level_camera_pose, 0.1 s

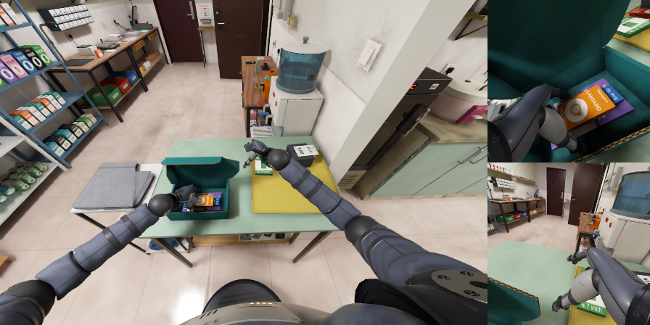R 13 524 511, -51 83 23, 9 -22 97, 89, tips 15 -4 125, 24 98 127, 7 100 126, -10 40 66, -21 39 59. L -216 669 359, 21 98 3, 3 2 -100, 96, tips 15 12 123, 24 -104 125, 6 -106 125, -10 -40 66, -21 -39 60. Base. Head -8 48. Camera 1489, 0 74 67, 100 0 0
R503631378449583523509478597089t500500500i500500500m500500500r500500500l500500500 L446667340521598503503502400096t500500500i500500500m500500500r500500500l500500500 B500500500 E500500

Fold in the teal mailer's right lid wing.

R501631378449583524510478597092t500497499i500502499m500502500l501500500 L446670340521598503503502400096i500498500m500500499r500500499
